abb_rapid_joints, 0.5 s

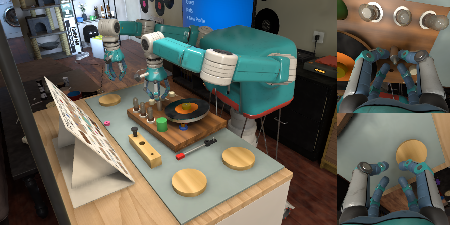R joints 103 42 -67 66 -82 103 -60, 572 -165 138, 0 0 -100, 32 -95 0, 30, tips 0 -21 123, 21 0 123, 0 22 123, -22 0 123. L joints 108 38 -73 89 -75 94 50, 469 56 110, 0 0 -100, 91 -42 0, 25, tips 0 19 123, 19 0 123, 0 -19 123, -19 0 123. Torso joints 273. Base. Camera 789 979 584, -32 -81 -49, -92 40 -6
T_ROB_R: MoveAbsJ [103.2,42.0,-67.0,66.4,-82.2,103.5,-60.5], vmax, fine, tool0;
T_ROB_R: g_MoveTo 29.8;
T_ROB_R: Set_thumb [0.0,-21.4,123.4];
T_ROB_R: Set_index [21.3,0.0,123.4];
T_ROB_R: Set_middle [0.0,21.8,122.9];
T_ROB_R: Set_ring [-21.7,0.0,123.5];
T_ROB_L: MoveAbsJ [107.8,38.0,-73.3,89.0,-74.7,93.9,49.8], vmax, fine, tool0;
T_ROB_L: g_MoveTo 25.4;
T_ROB_L: Set_thumb [0.0,19.4,123.2];
T_ROB_L: Set_index [19.3,0.0,123.2];
T_ROB_L: Set_middle [0.0,-19.4,123.1];
T_ROB_L: Set_ring [-19.1,0.0,123.1];
Set_torso [272.6];
Set_base [0.0,0.0,0.0];

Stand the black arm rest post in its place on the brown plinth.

T_ROB_R: g_MoveTo 30.0;
T_ROB_R: Set_thumb [0.0,-21.5,123.4];
T_ROB_R: Set_index [21.7,0.0,123.6];
T_ROB_R: Set_middle [0.0,21.2,123.6];
T_ROB_R: Set_ring [-22.1,0.0,123.6];
T_ROB_L: MoveAbsJ [107.6,41.3,-73.2,74.1,-75.9,98.7,32.1], vmax, fine, tool0;
T_ROB_L: g_MoveTo 29.1;
T_ROB_L: Set_thumb [0.0,22.1,123.2];
T_ROB_L: Set_index [21.3,0.0,123.2];
T_ROB_L: Set_middle [0.0,-21.3,123.1];
T_ROB_L: Set_ring [-21.9,0.0,123.1];
